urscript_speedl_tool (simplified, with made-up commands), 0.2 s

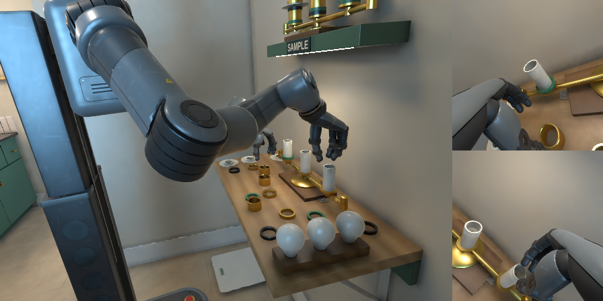R 250 260 647, -1 100 0, 94 1 35, 21, tips 17 28 124, 25 66 125, 6 65 125, -13 40 67. L 119 344 920, 2 100 0, -75 2 -66, 62, tips 16 -7 124, 27 -86 125, 6 -86 124, -13 -40 67. Base. Camera 421, -3 33 94, 100 9 0

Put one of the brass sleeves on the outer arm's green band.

right: speedl(in_tool([0.000, 0.000, 0.000, 0.00, 0.00, 0.00]), a=5)
right: rq_move(201)
right: set_thumb([0.000, 0.000, 0.000])
right: set_index([0.000, 0.000, 0.000])
right: set_middle([0.000, 0.000, 0.000])
right: set_ring([0.000, 0.000, 0.000])
left: speedl(in_tool([0.024, 0.047, 0.059, 0.01, 0.00, -0.69]), a=5)
left: rq_move(90)
left: set_thumb([0.000, 0.000, 0.000])
left: set_index([0.000, 0.000, 0.000])
left: set_middle([0.000, 0.000, 0.000])
left: set_ring([0.000, 0.000, 0.000])
set_base([0.000, 0.000, 0.00])
